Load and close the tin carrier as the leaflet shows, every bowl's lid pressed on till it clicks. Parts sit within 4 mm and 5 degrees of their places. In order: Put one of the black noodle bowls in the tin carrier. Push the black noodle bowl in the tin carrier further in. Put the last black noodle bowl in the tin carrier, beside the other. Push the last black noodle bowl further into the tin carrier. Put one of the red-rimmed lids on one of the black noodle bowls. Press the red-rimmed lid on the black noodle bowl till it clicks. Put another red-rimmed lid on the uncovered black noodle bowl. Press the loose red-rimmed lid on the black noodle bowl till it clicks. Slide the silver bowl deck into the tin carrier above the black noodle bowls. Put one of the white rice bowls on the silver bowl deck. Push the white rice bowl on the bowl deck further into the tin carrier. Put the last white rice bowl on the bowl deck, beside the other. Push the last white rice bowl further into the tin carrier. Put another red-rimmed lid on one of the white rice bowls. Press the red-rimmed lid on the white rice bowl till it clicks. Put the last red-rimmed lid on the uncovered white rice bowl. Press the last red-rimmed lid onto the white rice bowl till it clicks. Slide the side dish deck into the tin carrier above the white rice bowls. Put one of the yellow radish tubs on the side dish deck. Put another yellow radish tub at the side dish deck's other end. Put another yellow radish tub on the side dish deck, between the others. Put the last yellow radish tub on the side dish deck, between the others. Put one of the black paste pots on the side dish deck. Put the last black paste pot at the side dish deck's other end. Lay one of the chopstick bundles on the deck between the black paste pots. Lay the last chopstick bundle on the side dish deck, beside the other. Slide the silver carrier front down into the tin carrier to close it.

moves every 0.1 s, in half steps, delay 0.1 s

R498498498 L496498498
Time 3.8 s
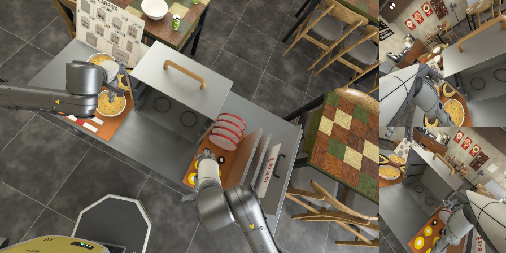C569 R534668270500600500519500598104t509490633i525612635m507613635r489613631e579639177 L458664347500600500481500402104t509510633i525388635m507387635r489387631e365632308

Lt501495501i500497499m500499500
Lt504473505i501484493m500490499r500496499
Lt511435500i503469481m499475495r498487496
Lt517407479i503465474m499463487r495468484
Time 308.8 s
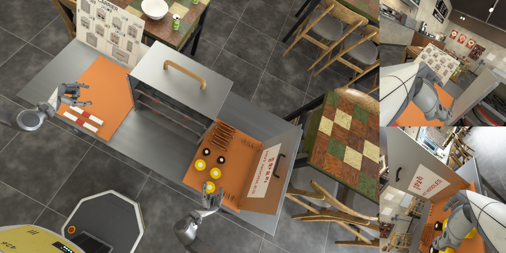C569 R567735259516511598594529481049t511506634i516596636m506547580r489544572e567658178 L419698353584546528532500405039t512488634i516410636m507453580r489457571e317626314

R518534476467454465500
R516532478469456467500
R514526484473460470500e500484480
R510520488480470476500e500490484
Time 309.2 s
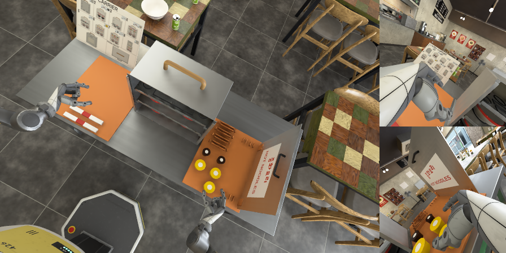C569 R570744254490532594600502510049t511506634i516596636m506547580r489544572e567655172 L419698353584546528532500405039t512488634i516410636m507453580r489457571e317626315

R506512490486480484500e500492492
R502504494492488490500
R500500498496494496500
hold
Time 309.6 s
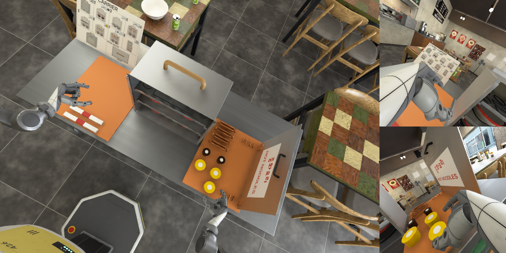C569 R571748252480544587596492526049t511506634i516596636m506547580r489544572e567653169 L419698353584546528532500405039t512488634i516410636m507453580r489457571e317626314

hold
hold
hold
R496506504i500499500
R494514508t501503500i500496500
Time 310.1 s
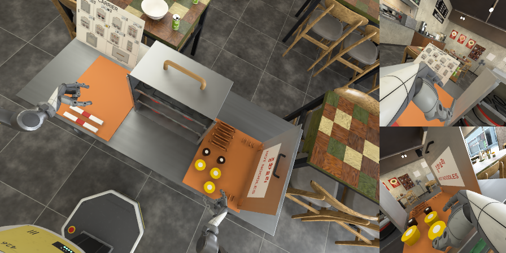C569 R571748252479545587596492527049t511506634i516596636m506547580r489544572e567653169 L419698353584546528532500405039t512488634i516410636m507453580r489457571e317626314

R492524514
R492530518
R492532518t500502500i500497500m500500499r500500499
R492528516498500498500t500509500i500490500m500500497r500500497
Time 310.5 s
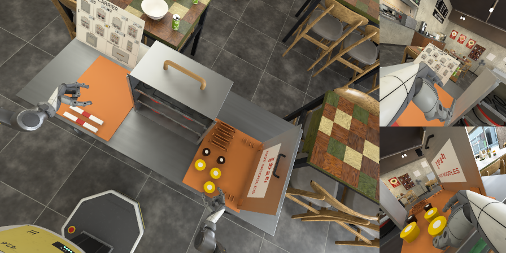C569 R570754255479545587596492527045t512509634i516592636m506547580r489544572e567658173 L419698353584546528532500405039t512488634i516410636m507453580r489457571e317626314

R494520514t500501500i500501500m500501500r501500500
R494512510i500503500m500500501r500500501
Ri500505500
hold
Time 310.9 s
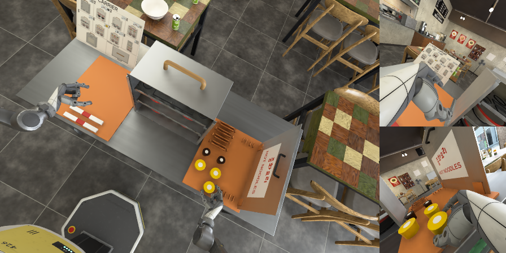C569 R569758258479546587596491527042t512511634i516591636m506547580r489544571e567663176 L419698353584546528532500405039t512488634i516410636m507453580r489457571e317626314

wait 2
Rt501503500i500496500
Rt501507500i500493500
Rt502510500i500490500
Rt502509500i500489500
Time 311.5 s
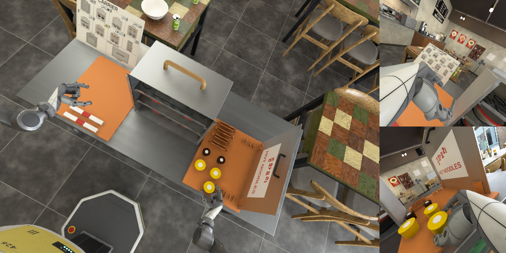C569 R569758258480546586596491527036t513514634i516587636m506547580r489544571e567663176 L419698353584546528532500405039t512488634i516410636m507453580r489457571e317626314

Rt500498500i500499500
Rt500504499i501492498m500500499r500500499
Rt501513498i502484497m500500497r500500497
Rt501521497i502479496m500500496
Rt501520497i502481497r500500497
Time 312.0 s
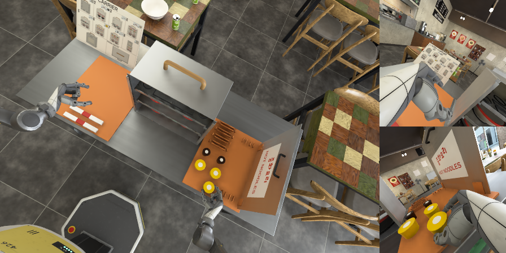C569 R569758258480546586596491527033t513516634i517582635m506547579r489544570e567663176 L419698353584546528532500405039t512488634i516410636m507453580r489457571e317626314

Rt502523496i502479496m501500497r500500497
Rt502523496m501500497r500500497
R498492500t502523496m500500497r500500497
R498478500t502523496m500500497r500501497
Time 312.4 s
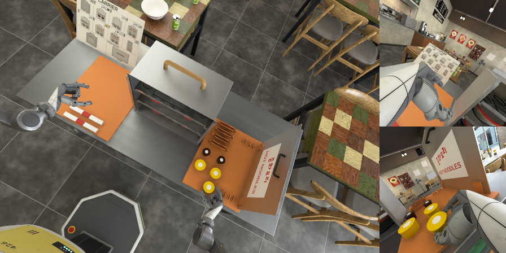C569 R569758258480546586596491527031t513517634i517581635m507547575r489544566e567663176 L419698353584546528532500405039t512488634i516410636m507453580r489457571e317626314

R498462500t502523496m500500497r500501497
R490444506t502523496m500500497r500501497
R480434518502500500500t502523496m500500497
R465434539t502523496m500501498r500501498e504464506
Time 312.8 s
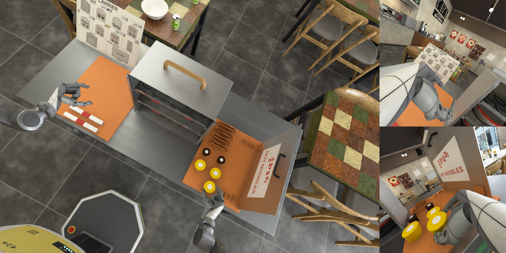C569 R568751258480546586596491527031t513517634i517581635m507547571r489545562e567657174 L419698353584546528532500405039t512488634i516410636m507453580r489457571e317626314

R449438557502502500500t502523496m500501498
R437442569t502523496m500501499r500502499
R433444573500502500500t502523496m500501499
R433444573500502500500t502523496
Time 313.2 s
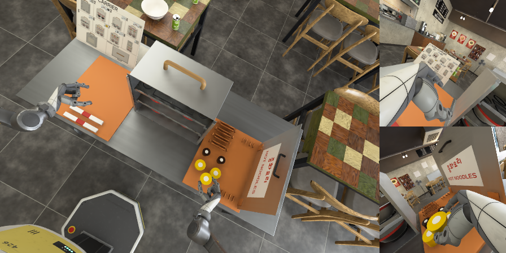C569 R559739269481546587596491526032t513517634i517582635m507548568r489546560e568652176 L419698353584546528532500405039t512488634i516410636m507453580r489457571e316627314

R433444573502504500500t502523496
R433444573t502523496e499500564
R431444575502502500500t502523496
R431444575500502500500t502523496
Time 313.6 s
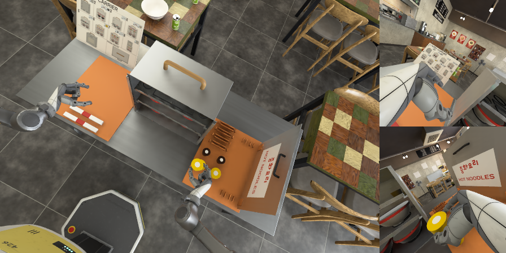C569 R546728284483546587597491524032t513517634i517582635m507549568r489547560e568652185 L419698353584546528532500405039t512488634i516410636m507453580r489457571e317626314

R433448573500504500500t502523496
R433444571t502523496
R431444571502504500500t502523496e482498590
R431446573t502523496e474480604
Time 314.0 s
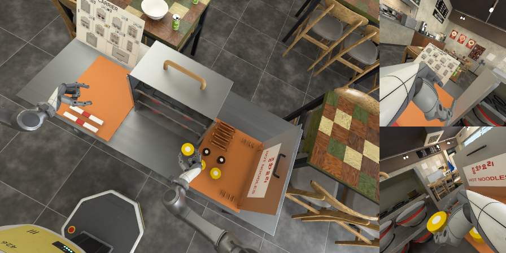C569 R532717300484546587597491522032t513517634i517582635m507549568r489547560e566652201 L419698353584546528532500405039t512488634i516410636m507453580r489457571e317626314

R429450573500504500500t502523495e464472615
R427450573500504500500t502523495e456462617
R425450573500504500500t502523496e446450617
R429452571500504498500t502522496i502478495e438452609
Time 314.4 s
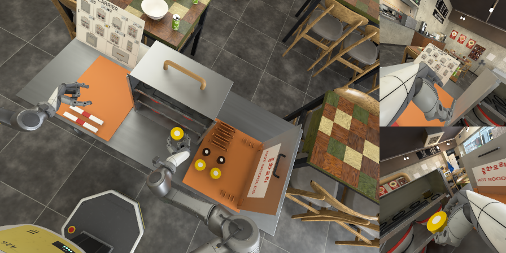C569 R517706316486545588598492519032t513517634i517582635m507549568r489547560e559647223 L419698353584546528532500405039t512488634i516410636m507453580r489457571e317626314

R429452571500506500500t502522496e432448603
R429456573500506500500t501522496e426448597
R431458577500504500500t502522496e426460585
R437470581500504500500t502522496e419464579
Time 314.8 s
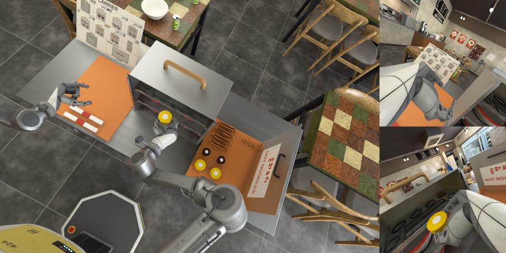C569 R503697331490545589598491516032t513517634i516582635m507549568r489547560e546636244 L419698353584545528532500405039t512488634i516410636m507453580r489457571e317626314

R445482581500506500500t502522496e421476571
R459490567t502522496
R473494547t502522496
R488496522500502500500t501522496
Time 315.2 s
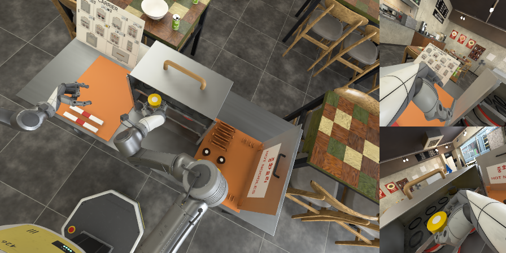C569 R491693348493545589599491513032t513517634i516582635m507549568r489547560e530631258 L418699353584545528532500405039t512488634i516410636m507453580r489457571e317626314

R498498506t501522496
Rt501522496
R500498498t501522496
Rt501522496
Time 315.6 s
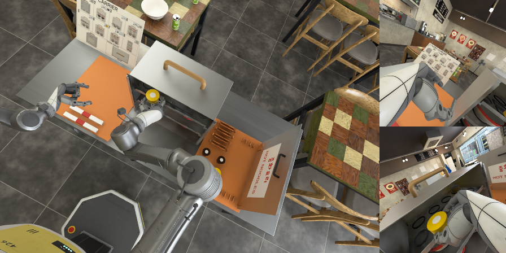C569 R489693351493545589599491512032t513517634i516582635m507549568r489547560e528632260 L419698353584545528532500405039t512488634i516410636m507453580r489457571e317626314

Rt501522496
Rt501522496
Rt501522496
R504498496t501522496
R504500494t501522496
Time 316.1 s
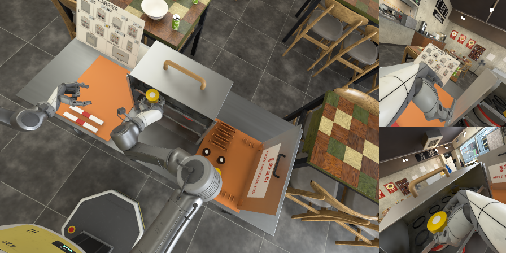C569 R489693352493545589599491512032t513517634i516582635m507549568r489547560e528632260 L419698353584545528532500405039t512488634i516410636m507453580r489457571e317626314

Rt501522496
R502498496t501522496
Rt501522496
Rt501522496
R502498506t501522496
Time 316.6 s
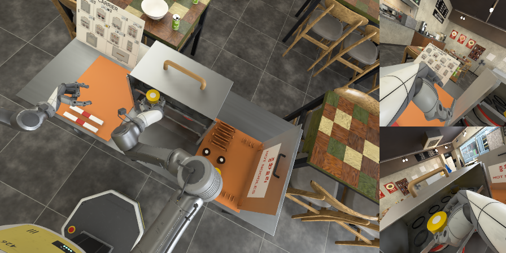C569 R490693351493545589599491512032t513517634i516582635m507549568r489547560e528632260 L419698353584545528532500405039t512488634i516410636m507453580r489457571e317626314

R506500522t501522496
R509502544502498500500t501522496
R511504564t501522496
R515504574502498500500t501522496
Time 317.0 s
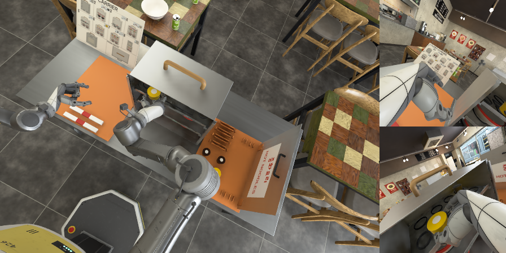C569 R491694358493545589599491513032t513517634i516582635m507549568r489547560e526633261 L419698353584546528532500405039t512488634i516410636m507453580r489457571e317626314

R515502578502496500500t501522496
R515502576504496500500t501522496e460506525
R515502576t501522496e451504529
R513500574504498500500t501522496
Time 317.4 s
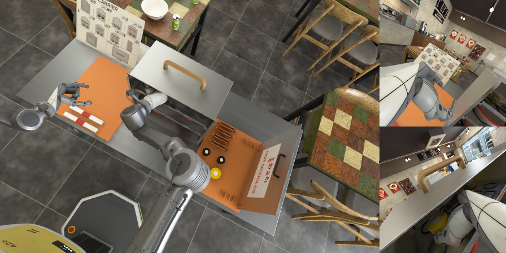C569 R494695375491543590598490515032t513517634i516582635m507549568r489547560e520636266 L419698353584546528532500405039t512488634i516410636m507453580r489457571e317626314

R513502568502498500500t501522496
R513502554t501522496
R511502540t500522496
R506502526t500522496
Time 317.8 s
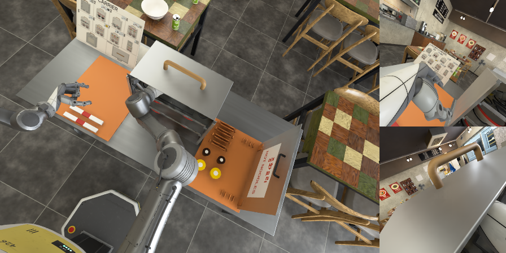C569 R496696389490543590598490515032t513517634i516582635m507549568r489547560e512640270 L419699353584546528532500405039t512488634i516410636m507453580r489457571e317626314

R502504516t500522496
R504506508t500522496
R502508502t500522496
R502504500t500522496
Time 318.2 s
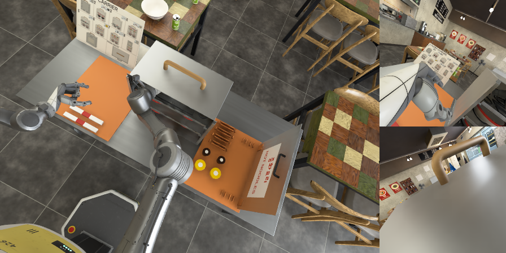C569 R496698393490543590598490515032t513517634i516582635m507549568r489547560e509643272 L419698353584545528532500405039t512488634i516410636m507453580r489457571e317626314

Rt500522496
Rt500522496
Rt500522496
Rt500522496
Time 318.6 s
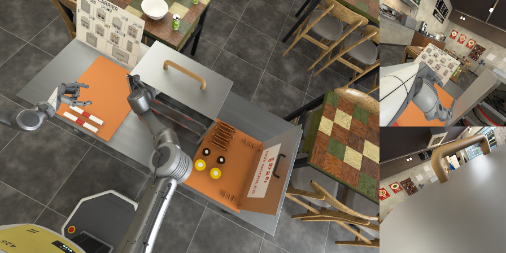C569 R496699393490543590598490515032t513517634i516582635m507549568r489547560e508644272 L419698353584545528532500405039t512488634i516410636m507453580r489457571e317626314

R502498496t500511498i502489498
Rt500501500i500499500
Rt500499500i500501500
hold
Rt500499500i500501500
hold
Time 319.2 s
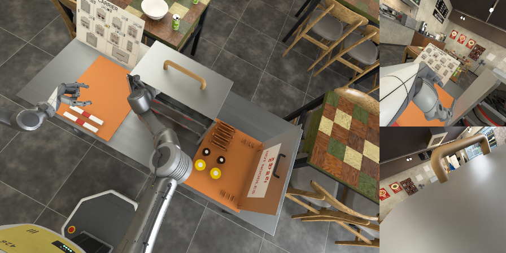C569 R497699393490543590598490515035t513515634i516584635m507549568r489547560e508644272 L419698353584545528532500405039t512488634i516410636m507453580r489457571e317626314

Rt499496500i500505500m500500501
Ri500506500m500499506r500498505
Rt500498500i500504500m500498508
Rm500498508r500499506
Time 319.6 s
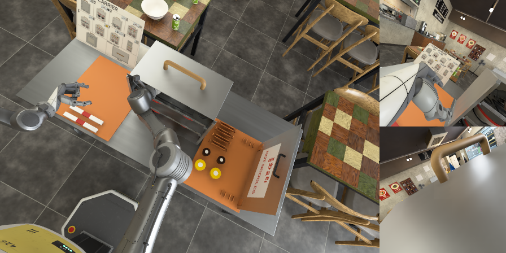C569 R497699393490543590598490515041t512512634i516589635m507548571r489546563e508644272 L419698353584545528532500405039t512488634i516410636m507453580r489457571e317626314

Rt500501500m500500506r500499506
R500496494m500500504r500499505
R500496490r500499504
R500494482r500499502
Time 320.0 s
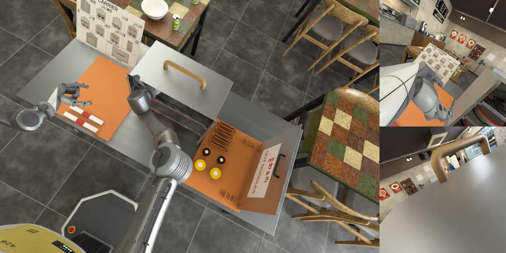C569 R496699393490542590598490515040t512512634i516589635m507547579r489544570e508644272 L419698353584545528532500405039t512488634i516410636m507453580r489457571e317626314

R497492470m500500501
R493492454
R493492436
R491490420
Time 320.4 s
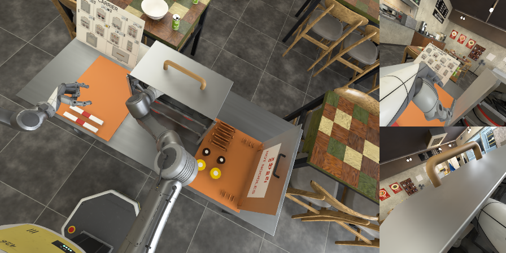C569 R495697386490542590598490515040t512512634i516589635m507547580r489543571e512641270 L419698353584545528532500405039t512488634i516410636m507453580r489457571e317626314

R488488406
R486486396
R488488392500498500500
R494490390
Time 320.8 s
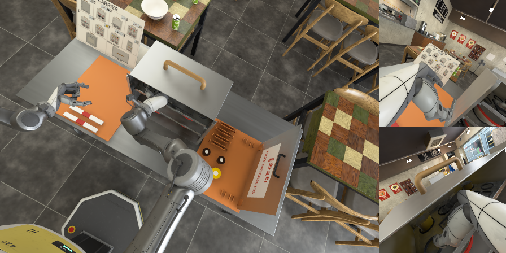C569 R493695367490542590598490515040t512512634i516589635m507547580r489543571e521634265 L419698353584545528532500405039t512488634i516410636m507453580r489457571e317626314

R510496392
R528504397500498500500
R546514403498496500500
R562522407498496500500
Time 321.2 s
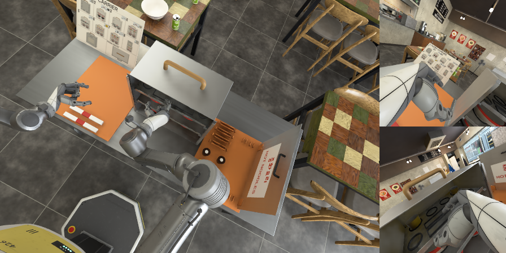C569 R496695346489542590598490517040t512512634i516589635m507547580r489543571e531629257 L419698353585545528532500405039t512488634i516410636m507453580r489457571e317626314

R572528411498496500500
R574532415498496502500
R577540421498496502500
R579544427500496500500
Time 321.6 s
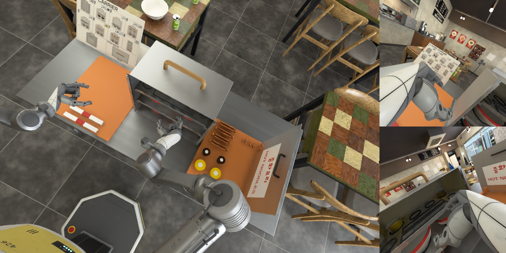C569 R510701328486544589598491520040t512512634i516589635m507547580r489543571e545629243 L419698353584545528532500405039t512488634i516410636m507453580r489457571e317626314

R581550431
R583552432500498500500e554542415
R583552434e550546411
R583552432e548546403
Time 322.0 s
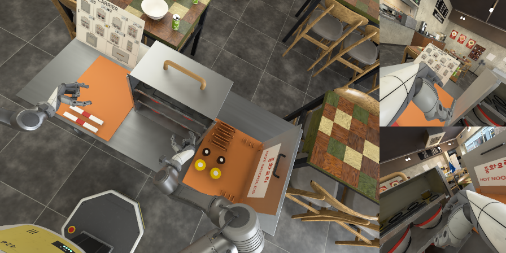C569 R527712315485544588597491521040t512512634i516589635m507547580r489543571e556635228 L419699353584545528532500405039t512488634i516410636m507453580r489457571e317626314

R581552435500498500500e540542405
R579554435e532542405 Le508500504
R579552433500496500500e523530418
R579552431e519528420 Le504504502
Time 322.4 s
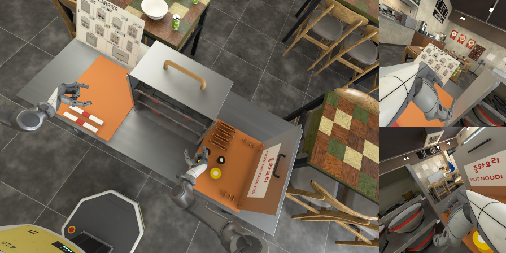C569 R544723302484544588597491522040t512512634i516589635m507547580r489543571e565644208 L419698353584545528532500405039t512488634i516410636m507453580r489457571e317626314

R577550431e513526424
R575552431498498500500e509524430
R575552431498496500500e505526436
R577552431e503520444
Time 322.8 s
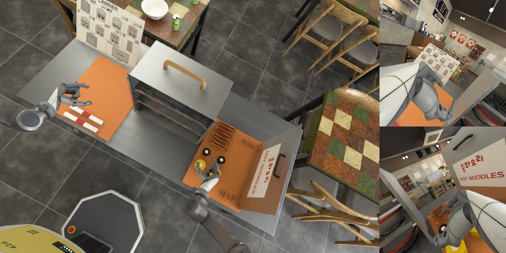C569 R560734288482545588597491524040t512512634i516589635m507547580r489543571e568649192 L419698353584546528532500405039t512488634i516410636m507453580r489457571e317626314

R575550431498496500500
R567546437
R555538447
R539528461500498500500
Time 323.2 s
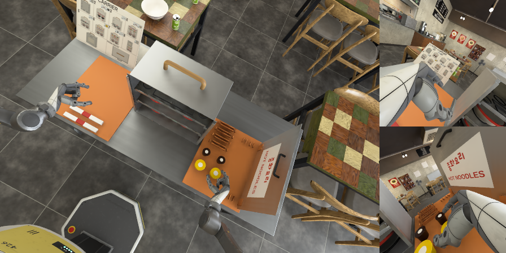C569 R575744274480545587596491527040t512512634i516589635m507547580r489543571e568653183 L419698353584546528532500405039t512488634i516410636m507453580r489457571e317626314

R524516478
R512506490
hold
R500498498
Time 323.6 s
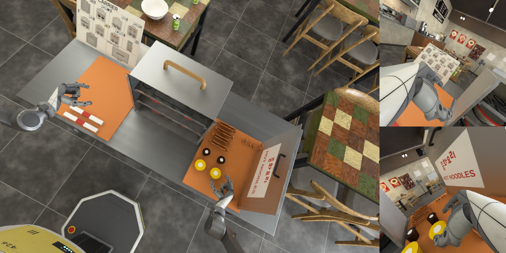C569 R580748270479545587596491528040t512512634i516589635m507547580r489543571e568655181 L419698353584546528532500405039t512488634i516410636m507453580r489457571e317626314

hold
hold
R498498498
hold
hold
R494498500
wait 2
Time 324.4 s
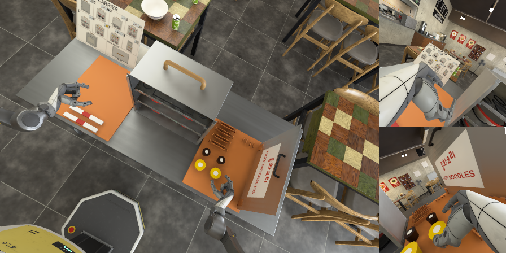C569 R580748270479545587596491528040t512512634i516589635m507547580r489543571e568655181 L419698353584546528532500405039t512488634i516410636m507453580r489457571e317626314

R498496500
hold
R498498500t499497500i500503500
R498506502
R496514506
R494524512
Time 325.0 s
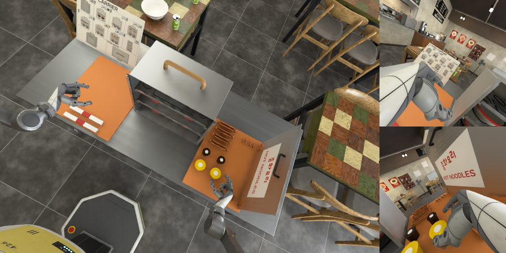C569 R579748271479545587596491528043t512510634i516592636m507547580r489543571e568655181 L419698353584546528532500405039t512488634i516410636m507453580r489457571e317626314

R494530518
R494532520
R494528516498502500500e495526530
R494520512
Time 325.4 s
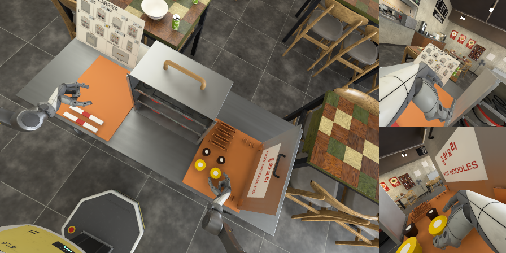C569 R578754274479545587596491528044t512510634i516592635m507547580r489543571e567661185 L419698353584546528532500405039t512488634i516410636m507453580r489457571e317626314

R494512510
R498506504500500500500
hold
hold
